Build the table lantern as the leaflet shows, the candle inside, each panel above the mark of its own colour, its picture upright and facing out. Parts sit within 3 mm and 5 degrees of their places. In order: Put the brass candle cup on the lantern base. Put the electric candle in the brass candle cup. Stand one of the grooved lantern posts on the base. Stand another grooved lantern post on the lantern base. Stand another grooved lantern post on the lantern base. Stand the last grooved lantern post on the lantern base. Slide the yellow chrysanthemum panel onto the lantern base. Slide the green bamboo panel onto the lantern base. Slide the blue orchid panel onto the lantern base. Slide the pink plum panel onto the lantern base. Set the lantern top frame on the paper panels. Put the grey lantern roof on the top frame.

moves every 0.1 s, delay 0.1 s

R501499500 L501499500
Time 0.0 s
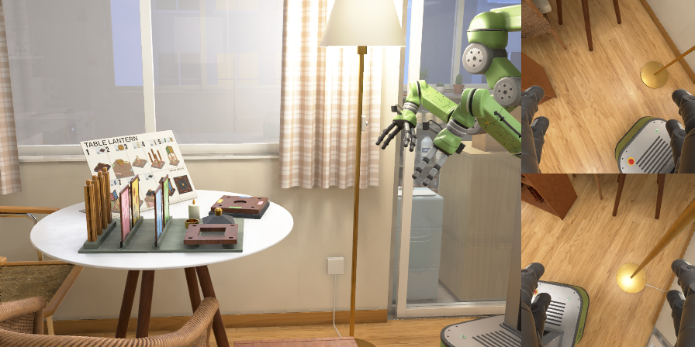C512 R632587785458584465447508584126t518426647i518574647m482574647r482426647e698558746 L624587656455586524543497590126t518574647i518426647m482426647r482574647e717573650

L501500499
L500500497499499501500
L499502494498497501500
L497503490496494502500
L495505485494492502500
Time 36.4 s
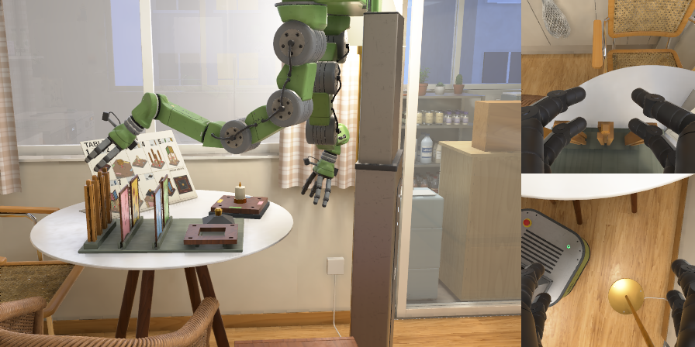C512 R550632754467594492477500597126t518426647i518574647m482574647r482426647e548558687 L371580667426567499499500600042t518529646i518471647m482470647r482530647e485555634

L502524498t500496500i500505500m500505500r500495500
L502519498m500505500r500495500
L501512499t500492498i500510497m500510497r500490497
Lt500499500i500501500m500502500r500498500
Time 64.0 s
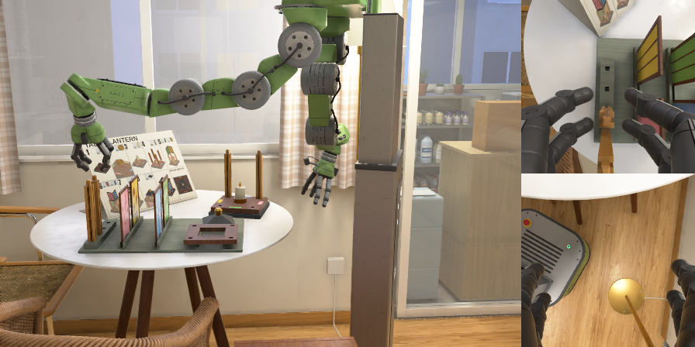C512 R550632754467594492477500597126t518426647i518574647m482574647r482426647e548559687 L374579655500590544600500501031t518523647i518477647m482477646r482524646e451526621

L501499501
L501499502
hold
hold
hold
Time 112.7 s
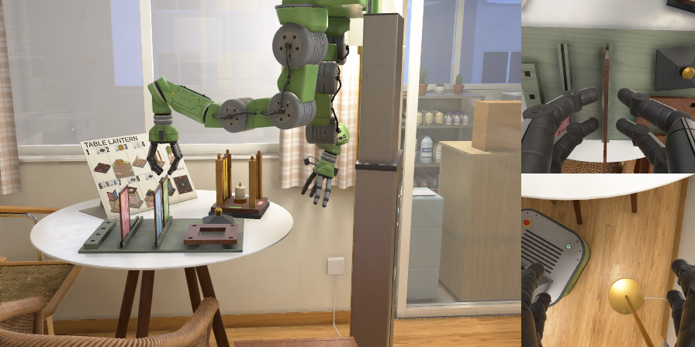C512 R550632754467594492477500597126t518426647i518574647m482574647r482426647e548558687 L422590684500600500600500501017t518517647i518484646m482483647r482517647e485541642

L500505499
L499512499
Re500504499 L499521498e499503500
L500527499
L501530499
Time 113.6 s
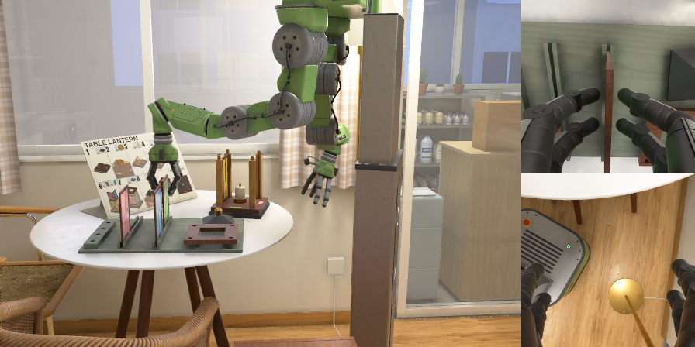C512 R550632754467594492477500597126t518426647i518574647m482574647r482426647e548559687 L421607683501600500600499501017t518517647i518484646m482483647r482517647e485546641

L501508500
hold
L501501499
hold
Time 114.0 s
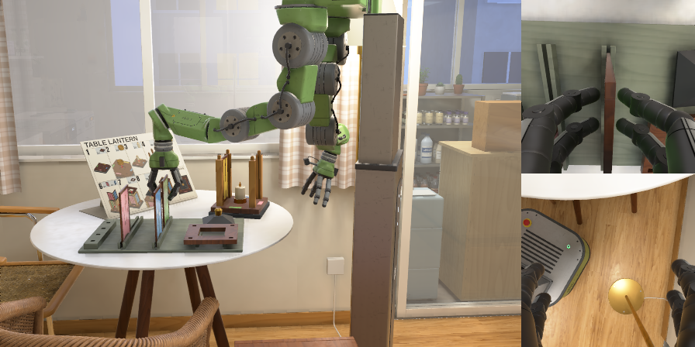C512 R550632754467594492477500597126t518426647i518574647m482574647r482426647e548559687 L421611683500600500600500501017t518517647i518484646m482483647r482517647e485548641

hold
Lt500497500i500502500m500503500r500497500
Lt500495500i500504500m500505500r500495500
Lt500495500m500505500
Lt500495500i500504500m500505500r500495500
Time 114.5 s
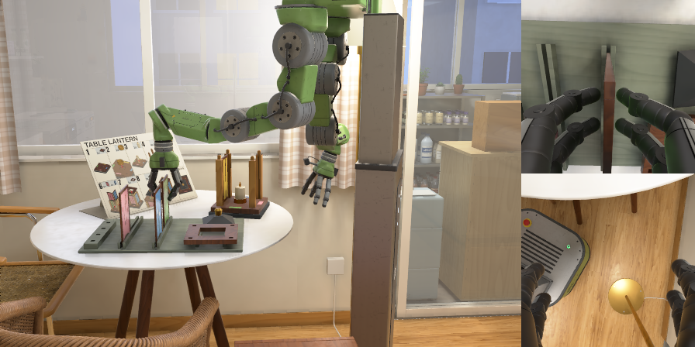C512 R550632754467594492477500597126t518426647i518574647m482574647r482426647e548559687 L421611683500600500600500501013t518514647i518485646m482485647r482515647e485548641

Lt500495500i500504500m500506500r500495500
Lt500495500i500504500m500506500r500495500
Lt500495500i500504500m500506500r500495500
Lt500500499i500505500m500501499r500497500
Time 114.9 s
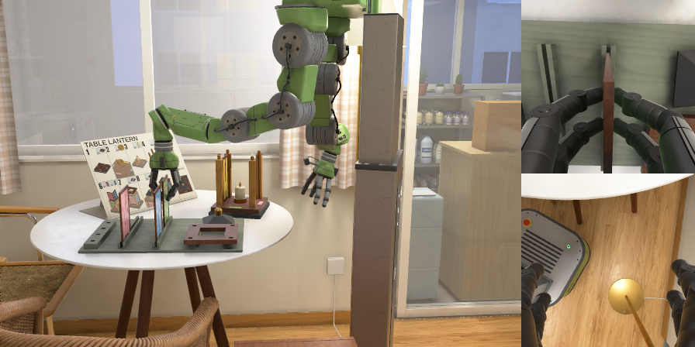C512 R550632754466594492477500597126t518426647i518574647m482574647r482426647e548559687 L421611683500600500600500501003t518509647i518489646m482490647r482510647e485548641

Lt500488494i500516493m500518491r500484492
Lt500477487i500531481m500533479r500469480
L500498499t500469479i500540469m500543467r500459467
L500494499r500460469
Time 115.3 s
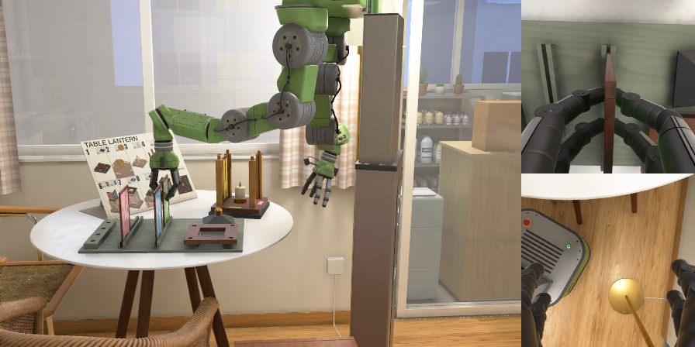C512 R550632754467594492477500597126t518426647i518574647m482574647r482426647e548559687 L421611683500600500600500501000t518507646i518492646m482492646r482507646e485548641

L501488500t500471480m500541469
L502478502500502500500r500461470
L502470506500504500500
L504465512500507500500
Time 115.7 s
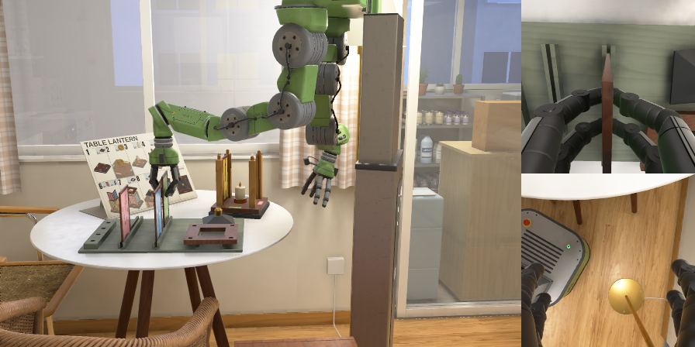C512 R550632754467594492477500597126t518426647i518574647m482574647r482426647e548559687 L421606684500600500600500500000t519506646i518492646m482493646r482507646e485546641

L505465520500511500500
L506467527500515500500
L508471531500518500500
L510473532500519500500
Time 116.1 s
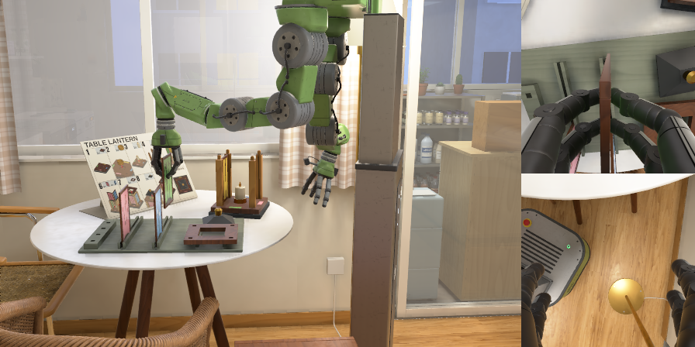C512 R550632754466594492477500597126t518426647i518574647m482574647r482426647e548559687 L423593691499600500599501485000t519506646i518492646m482493646r482507646e484540645

L510474531500519499500
L511474530500520499500
L512474528500520500500
L514473527501519500500
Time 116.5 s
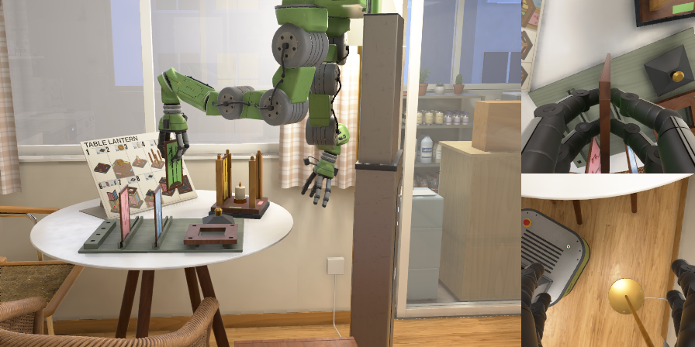C512 R550632754467594492477500597126t518426647i518574647m482574647r482426647e548559687 L427582705500600500591500459000t519506646i518492646m482493646r482507646e483532653

L516473525501519500500
L517473522500520500500
L518474520500520500500
L520473518500519500500
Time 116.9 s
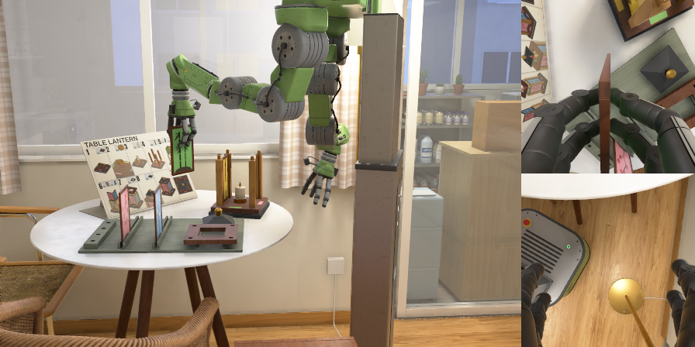C512 R550632754467594492477500597126t518426647i518574647m482574647r482426647e548559687 L433571715500600500576500435000t519506646i518492646m482493646r482507646e484525660

L522474516500519499500
L524474513500520499500
L525475510500520500500
L527479508500519500500
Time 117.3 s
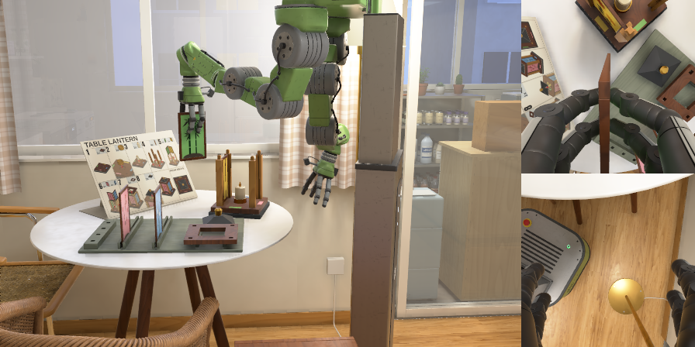C512 R550632754467594492477500597126t518426647i518574647m482574647r482426647e548559687 L441561723500600500555500416000t519506646i518492646m482493646r482507646e487519664

L529484506500519499500
L530490504500519499500
L531495503500520500500
L533498501500520500500
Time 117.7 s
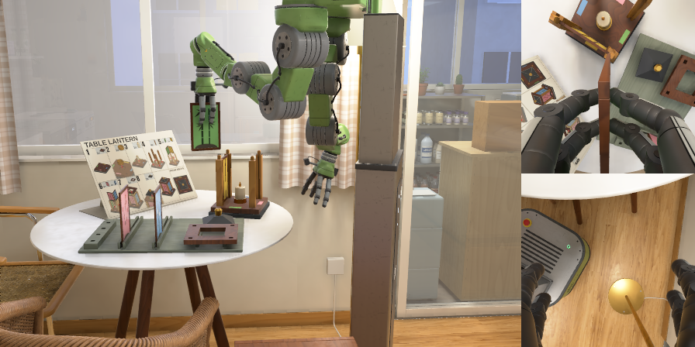C512 R550632754466594492477500597126t518426647i518574647m482574647r482426647e548559687 L453554726500600500529500404000t519506646i518492646m482493646r482507646e493515664

L534499499500519499500
L534499498500519499500
L534501497500519500500
L530503497500517500500
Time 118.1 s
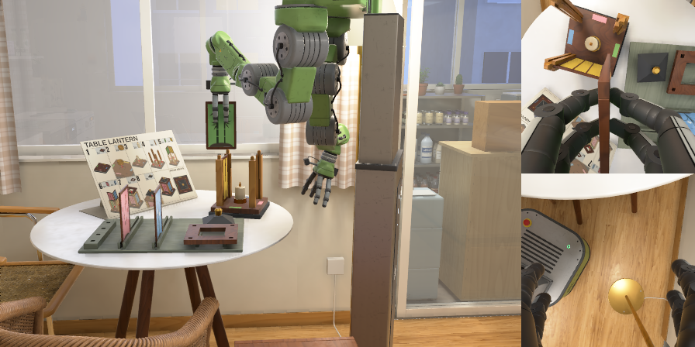C512 R550632754467594492477500597126t518426647i518574647m482574647r482426647e548559687 L466554726500600501502501400000t519506646i518492646m482493646r482507646e500517662

L525506497499513499500t500472482i500540469r500461471
L516507497499509499500
L510508498
L504505499500502500500
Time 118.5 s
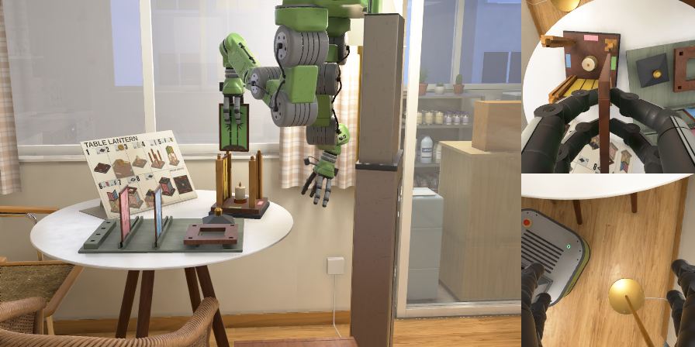C512 R550632754466594492477500597126t518426647i518574647m482574647r482426647e548559687 L476556726500600500482500402000t519506646i518492646m482493646r482507646e505520659

hold
L500499498
hold
hold
L501501498
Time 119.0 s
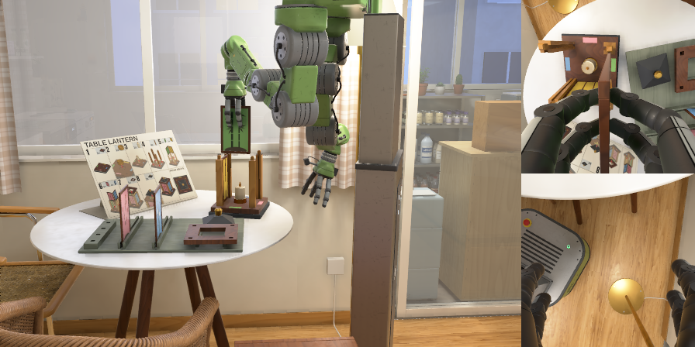C512 R550632754466594492477500597126t518426647i518574647m482574647r482426647e548559687 L477557726500600500480500402000t519506646i518492646m482493646r482507646e506521659

L501503498
L500506498501501499500
L500508497
L500509497501501499500
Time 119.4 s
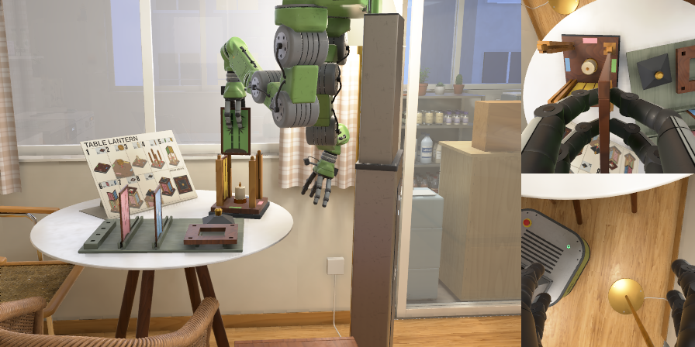C512 R550632754466594492477500597126t518426647i518574647m482574647r482426647e548559687 L477559725501600501479501402000t519506646i518492646m482493646r482507646e506522659

L500508498e501504495
L500508498501501500500
L501507498
L501506499
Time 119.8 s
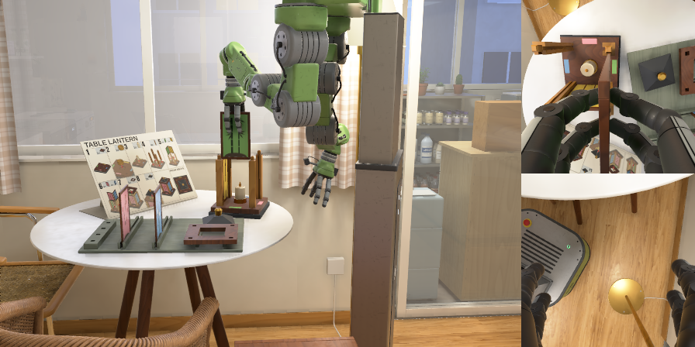C512 R550632754466594492477500597126t518426647i518574647m482574647r482426647e548558687 L477563725501600502478502402000t519506646i518492646m482493646r482507646e506524657

L501504499
hold
hold
hold
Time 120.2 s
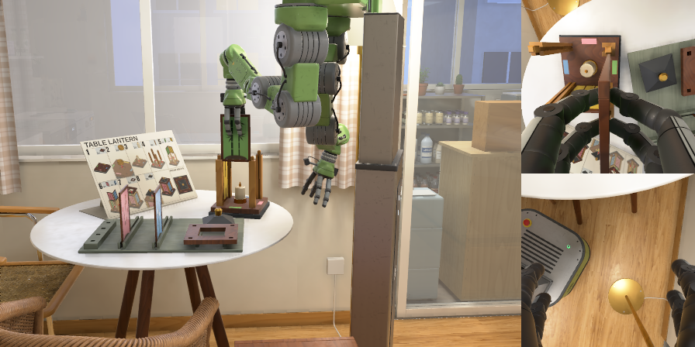C512 R550632754466594492477500597126t518426647i518574647m482574647r482426647e549558687 L477564725501600502478502402000t519506646i518492646m482493646r482507646e506526657

hold
hold
L500499498i500540468
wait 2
L501499498
hold
L501500499
L501507499
L501515499e501507497
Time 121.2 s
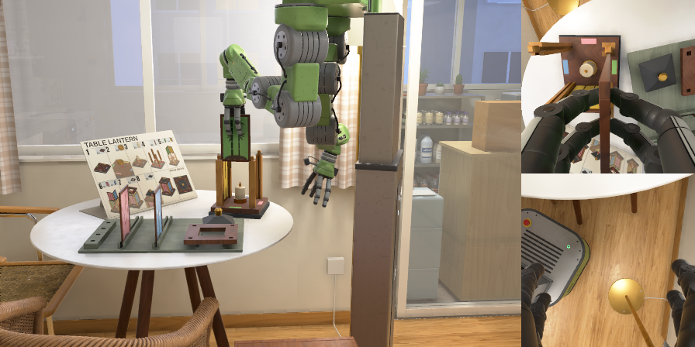C512 R550632754466594492477500597126t518426647i518574647m482574647r482426647e548558687 L477565725501600502478502402000t519506646i518492646m482493646r482507646e506526657

L501526498
L500532498
L501537498
L501537499
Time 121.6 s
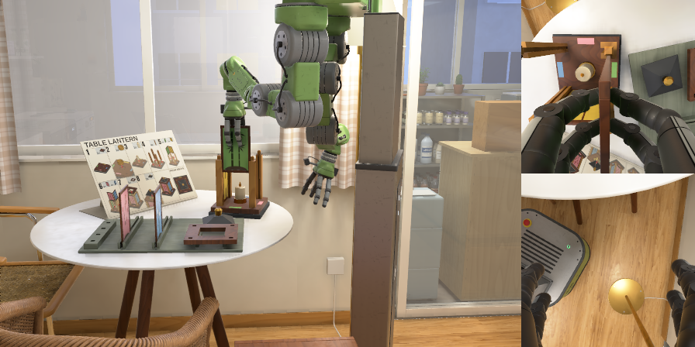C512 R550632754466594492477500597126t518426647i518574647m482574647r482426647e548558687 L477576725502600501478502402000t519506646i518492646m482493646r482507646e507531656

L501537499
L501537499
L500536499
L501536499
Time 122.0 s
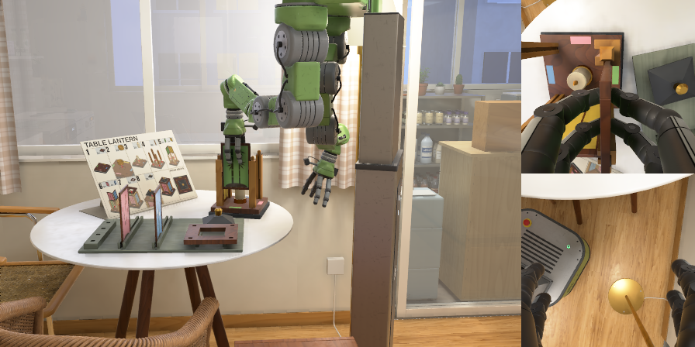C512 R550632754466594492477500597126t518426647i518574647m482574647r482426647e548558687 L477592725502600501478501402000t519506646i518492646m482493646r482507646e507540654

L500531499
L501524498
L501515499
L501509499
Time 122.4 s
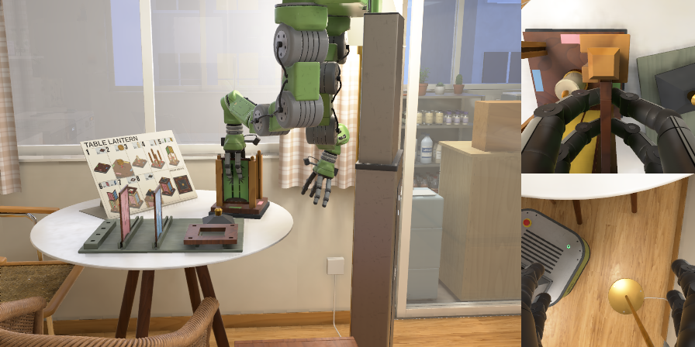C512 R550632754466594492477500597126t518426647i518574647m482574647r482426647e548558687 L477604725502600501478502402000t519506646i518492646m482493646r482507646e507546654

hold
hold
hold
Lt500507499i500504496m500504496r500498497
Lt500514499i500493499m500493499r500507499
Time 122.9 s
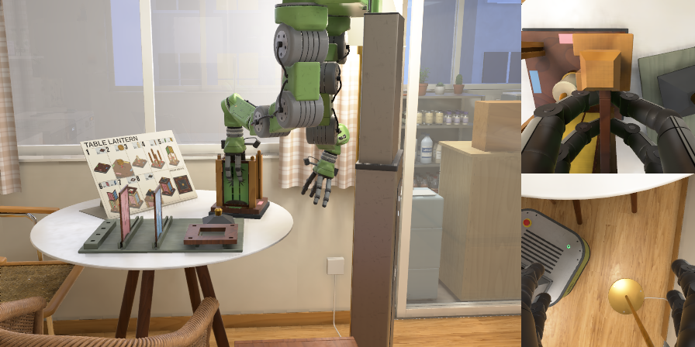C512 R550632754466594492477500597126t518426647i518574647m482574647r482426647e548558687 L477605725501600502478502402000t519506646i518492646m482493646r482507646e508547653

Lt500511497r500508499
Lt500515499i500492499m500492499r500508499
Lt500504502i500490501m500490501r500509501
Lt500500503i500495502m500494502r500504502
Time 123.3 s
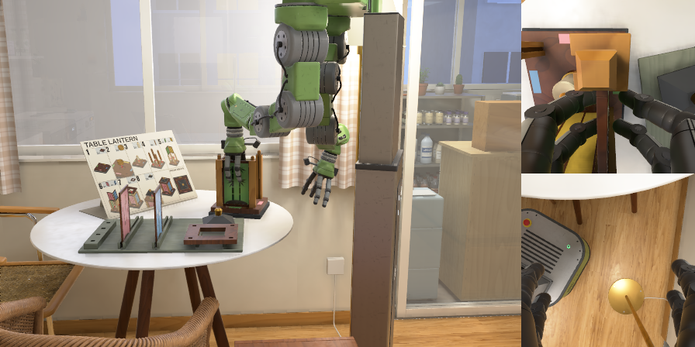C512 R550632754466594492477500597126t518426647i518574647m482574647r482426647e548558687 L477605725501600502478502402017t519519643i518486644m482487645r482514645e508547653

Lt500495502m500497502
Li500501502r500499501
hold
Lm500501500
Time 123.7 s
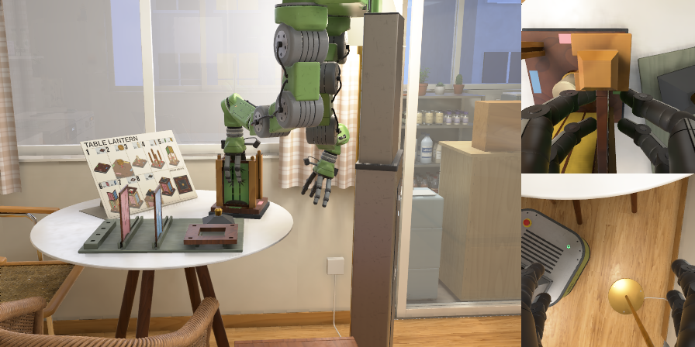C512 R550632754466594492477500597126t518426647i518574647m482574647r482426647e548558687 L477605725501600502478502402021t519518646i518481647m482481646r482518646e508547653

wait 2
L501494499t500499500i500504499m500502500r500498500
L501487499t500494498i500512496m500510497r500490497
L500475499t500499500i500504499m500503499r500497499
L500465498i500497501m500499501r500501501
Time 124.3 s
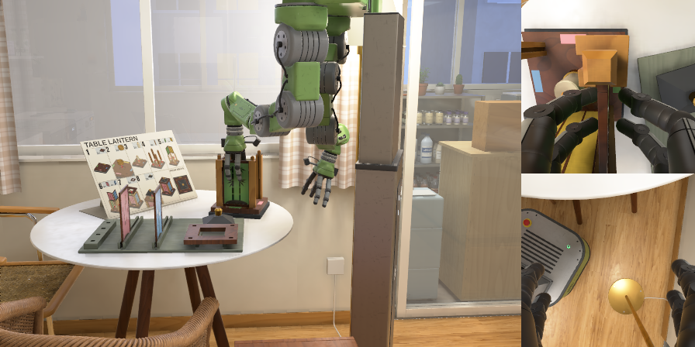C512 R550632754466594492477500597126t518426647i518574647m482574647r482426647e548558687 L477603725501600502478502402015t519517646i518486646m482484646r482516646e508546653

L498456496500501501500m500495502
L496454492500503501500t500501501
L491459485500507501500
L485468477500511501500r500501500e497491489
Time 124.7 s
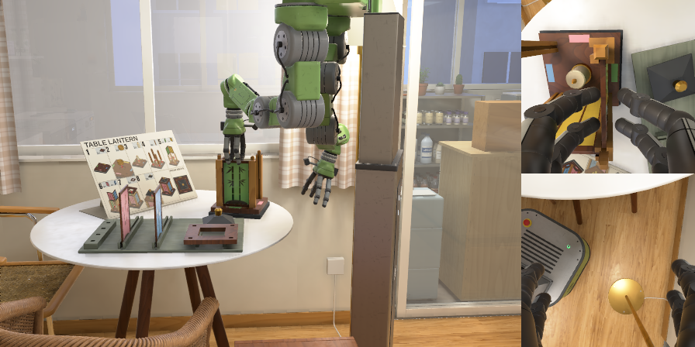C512 R550632754466594492477500597126t518426647i518574647m482574647r482426647e548558687 L476587723500600502476502403017t519517646i518484647m482484647r482516647e507539653

L479481468500515502500e497501483
Re500500500 L475491463500517503500e498508480
L474500460500519503500
L473504460500519503500
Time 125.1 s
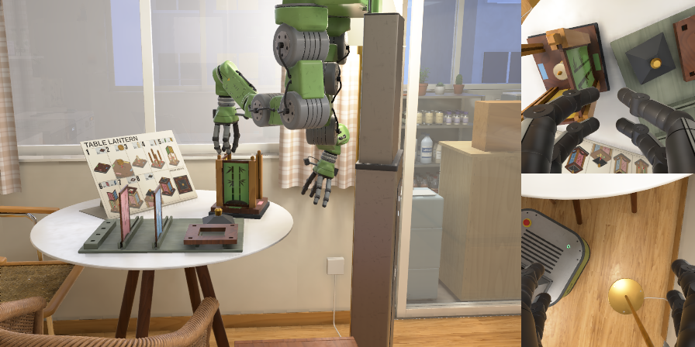C512 R550632754466594492477500597126t518426647i518574647m482574647r482426647e548558687 L468578712498600504458503409018t519517647i518483647m482483647r482517647e506539646

L474505460501519503500e500509475
Re500498500 L473505460501519503500e501510477
Re500498500 L474505461501519503500e500513480
L474506460501519503500
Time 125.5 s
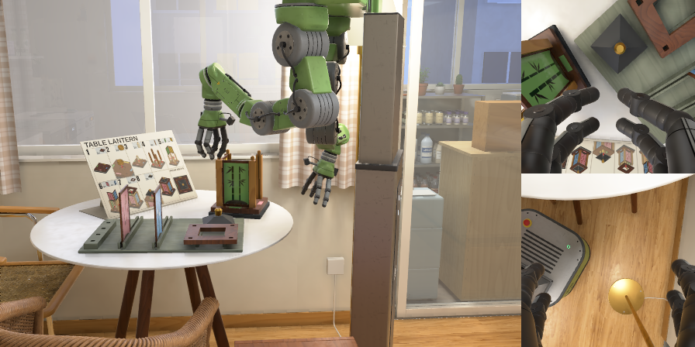C512 R550632754466594492477500597126t518426647i518574647m482574647r482426647e549557687 L457579696495600507435502424018t519517647i518483647m482483647r482517647e507543636

L474504460502519503500
L474504461502519502500
L474505461502519502500
L473505461502519503500
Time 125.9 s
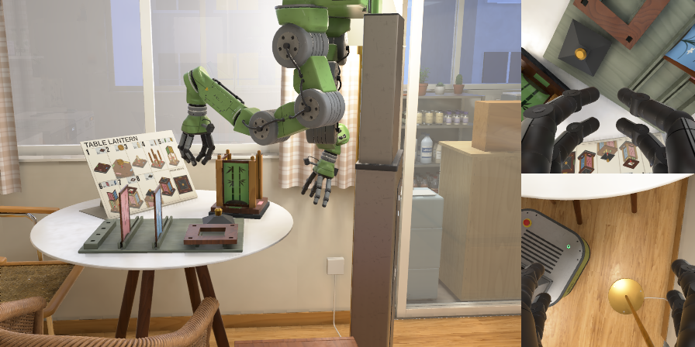C512 R550632754466594492477500597126t518426647i518574647m482574647r482426647e549557687 L446582680494599512417502445018t519517647i518483647m482483647r482517647e506549629

L473505461502519503500
L473505461502519502500
L473504461503519501500
L475505461503518501500
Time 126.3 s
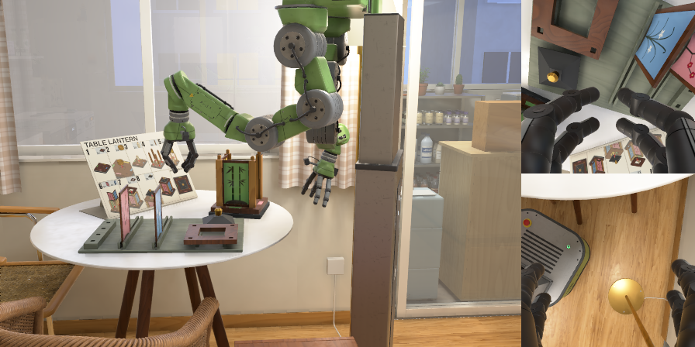C512 R550632754466594492477500597126t518426647i518574647m482574647r482426647e549557687 L434584664495598517405501469018t519517647i518483647m482483647r482517647e502552625

L477506465502517502500
L480508470502515502500
L486507479501510501500
L492506487501506501500
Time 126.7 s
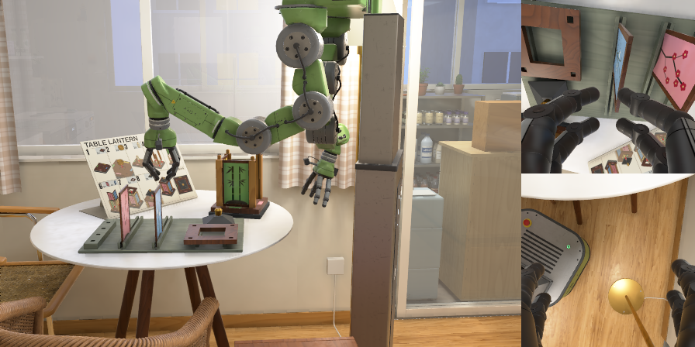C512 R550632754466594492477500597126t518426647i518574647m482574647r482426647e549557687 L424587650499598522400501494018t519517647i518483647m482483647r482517647e495553621

L497504494
hold
hold
hold
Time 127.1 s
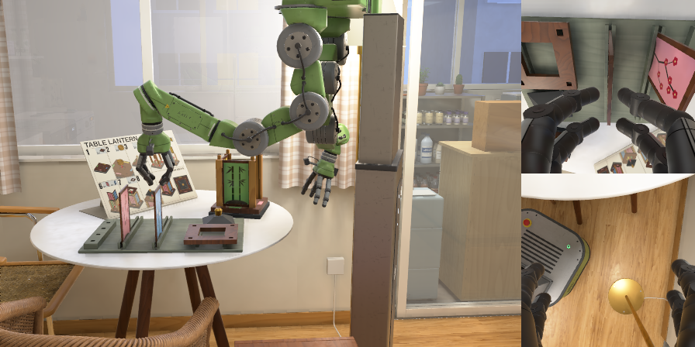C512 R550632754467594492477500597126t518426647i518574647m482574647r482426647e548557687 L422589647500597523400500499018t519517647i518483647m482483647r482517647e493554620

hold
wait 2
L501499501
hold
hold
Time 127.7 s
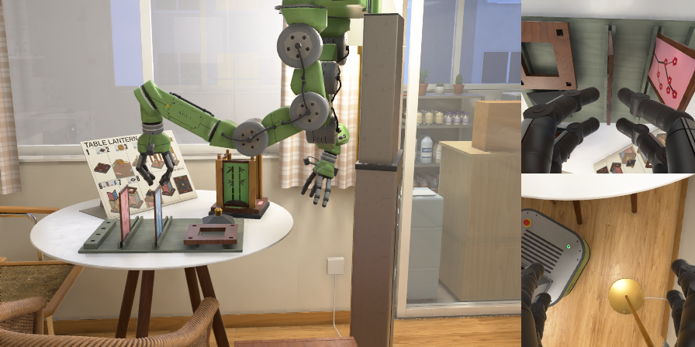C512 R550632754467594492477500597126t518426647i518574647m482574647r482426647e549557687 L422589647500597523400500499018t519517647i518483647m482483647r482517647e493554620

hold
L500508499
L500517499
L501527499500500499500
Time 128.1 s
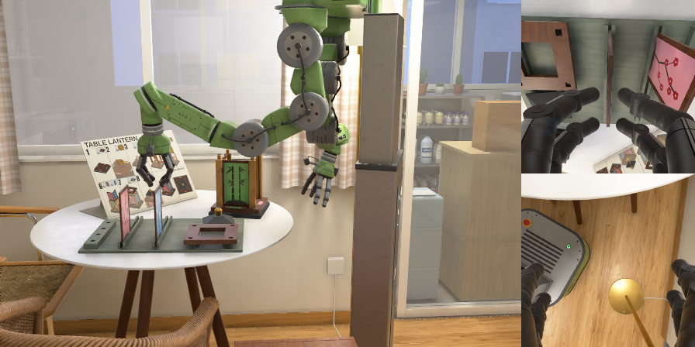C512 R550632754467594492477500597126t518426647i518574647m482574647r482426647e549557687 L422591647500597523400500499018t519517647i518483647m482483647r482517647e493554620

L501533499
L501533500
L501529500
L501520500
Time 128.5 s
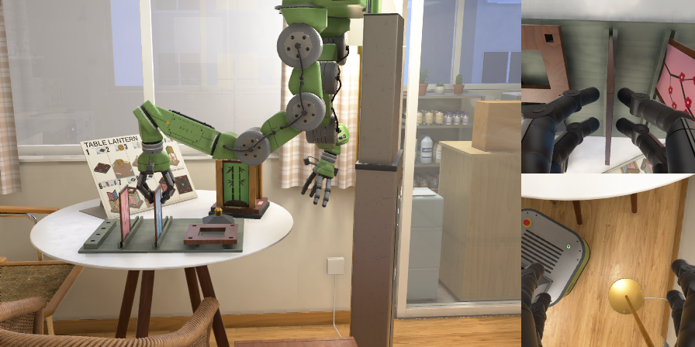C512 R550632754467594492477500597126t518426647i518574647m482574647r482426647e549557687 L422604647501597522400501499018t519517647i518483647m482483647r482517647e495560620

L501512499
L501505500
hold
L501499500
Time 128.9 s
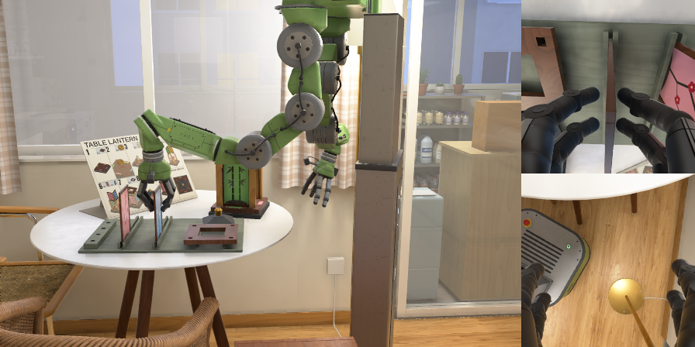C512 R550632754466594492477500597126t518426647i518574647m482574647r482426647e548557687 L422609647501597523400501499018t519517647i518483647m482483647r482517647e496563620

hold
Lt500497500i500503500m500503500r500497500
Lt500495500i500506500m500505500r500495500
Lt500495500m500505500r500495500
Lt500495500i500506500m500506500r500494500
Lt500495500i500506500m500506500r500494500
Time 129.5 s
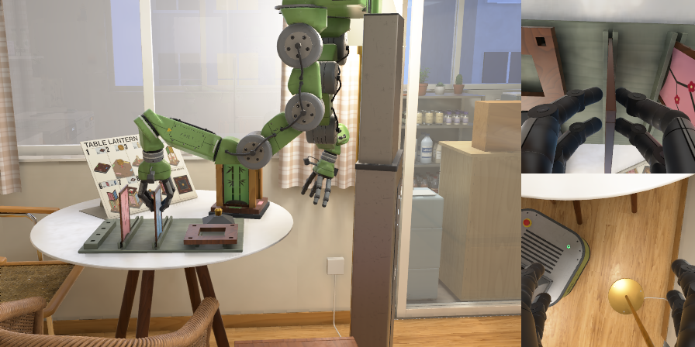C512 R550632754467594492477500597126t518426647i518574647m482574647r482426647e549557687 L422609647501597522400501499009t519513647i518487647m482487647r482513647e496563620

Lt500495500i500506500m500506500r500494500
Lt500497500i500506500m500506500r500494500
Lt500494497i500510495m500510495r500490495
Lt500482490i500527484m500526485r500474485
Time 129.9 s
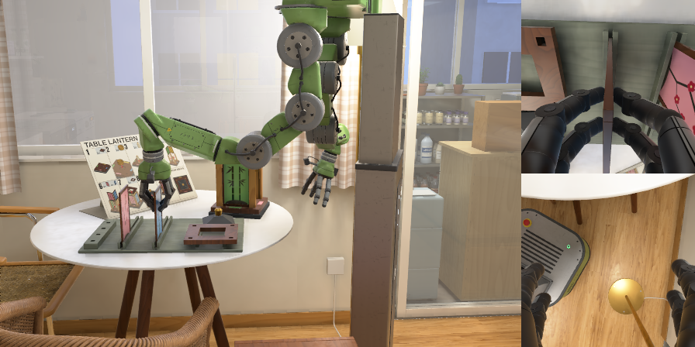C512 R550632754467594492477500597126t518426647i518574647m482574647r482426647e549557687 L422608647501597522400501499002t519509647i518491648m482491648r482509648e496563620

Lt500472481i500539470m500539471r500461471
Lt500470480i500541468m500541468r500459468
L501494500
L501487500m500540469r500460469
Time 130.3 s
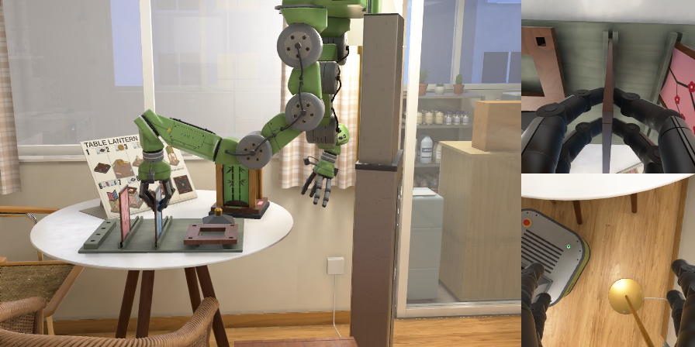C512 R550632754467594492477500597126t518426647i518574647m482574647r482426647e549557687 L422609647501597522400501499000t519507646i518493646m482493646r482507646e496563620

L501476504500499500500
L501469510500497500500
L502465522500494500500
L504466533500491500500
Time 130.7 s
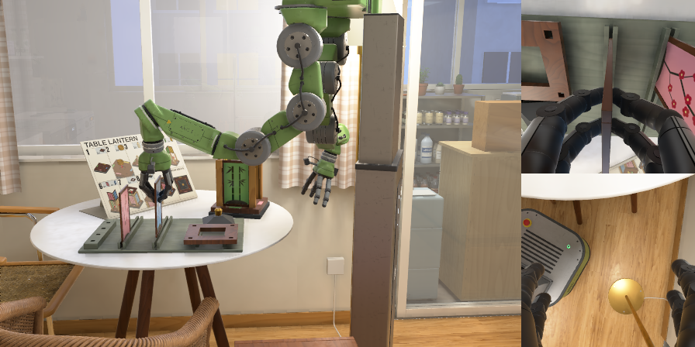C512 R550632754467594492477500597126t518426647i518574647m482574647r482426647e549557687 L422600649500597523400501497000t519507646i518493646m482493646r482507646e495559621

L505470543500488500500
L505473549500486500500
L507474552500485500500
L508474552501485500500
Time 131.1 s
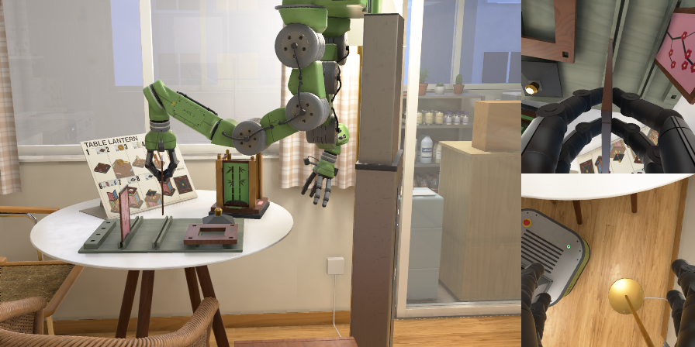C512 R550632754467594492477500597126t518426647i518574647m482574647r482426647e549557687 L423588665496598522402500481000t519507646i518493646m482493646r482507646e493553626

L510474552501485500500
L512473551501485500500
L515473551500484500500
L517473550500484500500
